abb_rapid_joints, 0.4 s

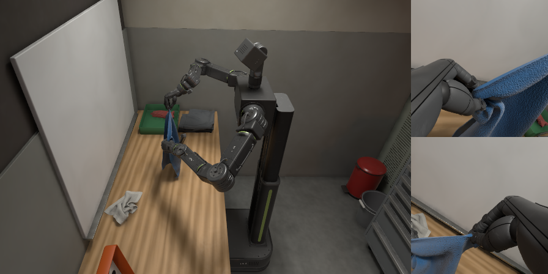R joints 94 42 -82 127 52 -78 89, 493 -44 486, 17 25 -95, 98 5 19, 0, tips 13 36 104, 19 41 105, 2 40 106, -11 39 102, -23 39 92. L joints 52 56 -80 115 5 -11 137, 493 48 341, 1 -94 -34, -100 -2 1, 1, tips 6 -34 104, 19 -46 107, 2 -51 109, -11 -39 103, -23 -40 92. Torso joints 916. Base. Camera 310 1260 1254, -1 -81 -59, -100 0 2
T_ROB_R: MoveAbsJ [93.5,41.6,-81.9,127.1,51.8,-78.4,88.7], vmax, fine, tool0;
T_ROB_R: g_MoveTo 0.0;
T_ROB_R: Set_thumb [12.7,36.4,103.9];
T_ROB_R: Set_index [18.7,40.8,105.1];
T_ROB_R: Set_middle [2.5,39.9,106.1];
T_ROB_R: Set_ring [-10.6,38.6,102.3];
T_ROB_R: Set_little [-23.5,39.4,92.1];
T_ROB_L: MoveAbsJ [51.6,56.1,-79.5,115.5,5.2,-11.2,136.6], vmax, fine, tool0;
T_ROB_L: g_MoveTo 1.2;
T_ROB_L: Set_thumb [5.8,-34.5,103.9];
T_ROB_L: Set_index [19.3,-46.0,106.7];
T_ROB_L: Set_middle [1.8,-50.6,108.7];
T_ROB_L: Set_ring [-10.7,-38.7,102.5];
T_ROB_L: Set_little [-22.8,-39.7,92.0];
Set_torso [915.6];
Set_base [0.0,0.0,0.0];

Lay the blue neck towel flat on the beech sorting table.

T_ROB_R: MoveAbsJ [93.7,41.6,-81.7,127.0,52.1,-78.4,88.5], vmax, fine, tool0;
T_ROB_R: Set_thumb [18.5,72.2,80.0];
T_ROB_R: Set_index [13.7,17.0,91.8];
T_ROB_R: Set_middle [5.3,26.8,97.6];
T_ROB_R: Set_ring [-10.6,38.5,102.3];
T_ROB_R: Set_little [-23.4,39.3,92.1];
T_ROB_L: MoveAbsJ [51.5,55.9,-79.4,115.6,5.2,-11.5,136.6], vmax, fine, tool0;
T_ROB_L: g_MoveTo 0.0;
T_ROB_L: Set_thumb [18.7,-73.9,78.1];
T_ROB_L: Set_index [14.5,-18.3,92.4];
T_ROB_L: Set_middle [4.6,-30.0,98.0];
T_ROB_L: Set_ring [-10.6,-38.9,102.4];
T_ROB_L: Set_little [-23.6,-40.5,91.9];
Set_base [0.0,-0.2,0.0];
